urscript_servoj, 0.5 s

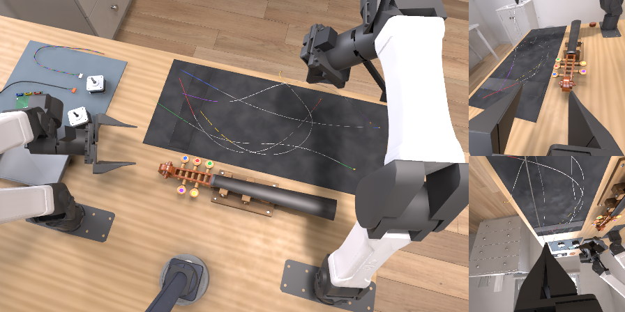R joints 11 20 67 81 54 -76, 430 -158 186, 4 61 -79, -100 0 -5, 0. L joints -21 -16 158 42 20 62, 233 181 105, 31 -88 -35, -91 -18 -37, 75. Camera 45 -99 758, 32 9 -94, 25 -97 0
servoj([0.1970, 0.3575, 1.1688, 1.4143, 0.9348, -1.3210]) # right
rq_move(255) # right
servoj([-0.3672, -0.2774, 2.7583, 0.7315, 0.3534, 1.0879]) # left
rq_move(0) # left

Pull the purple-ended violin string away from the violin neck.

servoj([0.1368, 0.3992, 1.2325, 1.4115, 0.9858, -1.4494]) # right
